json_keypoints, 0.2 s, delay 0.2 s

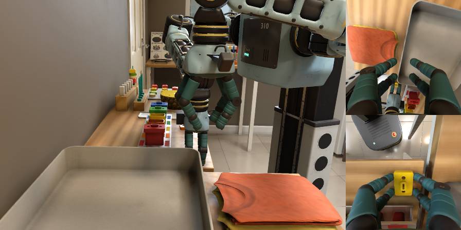R 382 134 15, 0 0 -100, 34 94 0, 37, tips 18 -26 131, 19 27 131, -19 27 131, -19 -27 131. L 467 362 200, 0 0 -100, 99 -16 0, 25, tips 19 21 131, 19 -21 131, -19 -20 131, -19 21 131. Base. Camera 702 835 367, -32 -90 -29, -94 34 1
{"right": {"points": [382.3, 134.0, 135.1, 372.8, 107.4, 15.1, 392.2, 160.6, 15.2], "thumb": [18.1, -25.9, 131.4], "index": [18.6, 27.0, 131.5], "middle": [-18.6, 26.7, 131.2], "ring": [-18.6, -26.5, 131.2]}, "left": {"points": [467.0, 362.4, 319.9, 489.3, 358.5, 199.9, 444.6, 365.9, 199.9], "thumb": [18.6, 20.9, 130.8], "index": [18.6, -20.6, 131.1], "middle": [-18.6, -20.4, 130.6], "ring": [-18.6, 20.8, 131.1]}, "base": [0.0, 0.0, 0.000]}

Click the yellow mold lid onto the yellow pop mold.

{"right": {"points": [382.9, 132.9, 208.3, 376.6, 114.9, 88.4, 389.7, 150.6, 88.3], "thumb": [18.1, -5.5, 123.8], "index": [18.6, -4.0, 119.2], "middle": [-18.6, -3.2, 118.9], "ring": [-18.6, 3.2, 118.9]}, "left": {"points": [467.2, 362.4, 319.8, 489.5, 358.5, 199.8, 444.8, 365.9, 199.8], "thumb": [18.6, 20.3, 130.8], "index": [18.6, -20.1, 131.0], "middle": [-18.6, -20.1, 130.7], "ring": [-18.6, 20.1, 130.5]}, "base": [0.0, -0.1, 0.000]}
